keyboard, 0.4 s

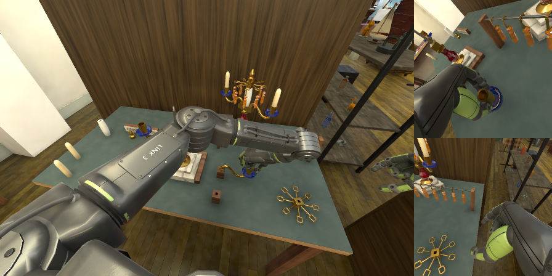R 476 371 248, -46 87 21, 41 0 91, 34, tips 15 13 124, 16 80 126, 6 43 74, -10 40 66, -21 39 59. L 167 484 372, -7 100 2, 81 7 -58, 25, tips 15 -27 124, 24 -66 126, 7 -67 126, -10 -40 66, -22 -39 60. Base. Head 24 42. Camera 572, 0 67 74, 100 0 0

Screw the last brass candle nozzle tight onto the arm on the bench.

R> x1 L> k2 e34 x17 thumb 0 -7 -2 index 0 4 -2 middle -1 3 -1 ring 0 0 -1 little 0 -1 -2
